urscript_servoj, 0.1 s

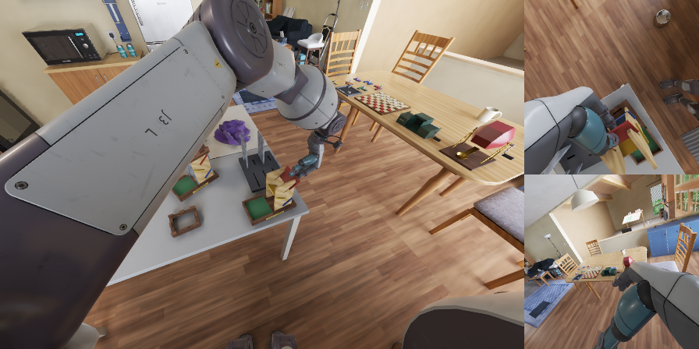R joints -14 55 86 138 71 -99 90, 338 -594 607, 72 31 -61, 36 -93 -5, 119, tips 21 -14 152, 30 130 154, 6 130 155. L joints 116 -20 -141 64 -50 68 172, 606 -176 182, -22 78 -58, -22 54 81, 0, tips 22 -47 152, 30 -66 154, 6 -67 154. Torso joints 554. Base. Head -4 48. Camera 126 -7 732, 66 -5 -75, -8 -100 0
servoj([-0.2481, 0.9664, 1.4924, 2.4059, 1.2373, -1.7310, 1.5667]) # right
rq_move(0) # right
set_thumb([0.021, -0.014, 0.152]) # right
set_index([0.030, 0.130, 0.154]) # right
set_middle([0.006, 0.130, 0.155]) # right
servoj([2.0214, -0.3525, -2.4564, 1.1219, -0.8686, 1.1947, 3.0083]) # left
rq_move(255) # left
set_thumb([0.022, -0.047, 0.152]) # left
set_index([0.030, -0.066, 0.154]) # left
set_middle([0.006, -0.067, 0.154]) # left
set_torso([0.554])
set_base([0.000, 0.000, 0.0000])
set_head([-0.0757, 0.8433])

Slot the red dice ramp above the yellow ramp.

servoj([-0.2463, 0.9682, 1.4954, 2.4054, 1.2389, -1.7318, 1.5675]) # right
servoj([2.0405, -0.3481, -2.4901, 1.1683, -0.8459, 1.1481, 3.0111]) # left
set_thumb([0.024, -0.062, 0.147]) # left
set_index([0.029, -0.055, 0.149]) # left
set_middle([0.006, -0.063, 0.151]) # left
set_base([0.000, 0.000, 0.0002])
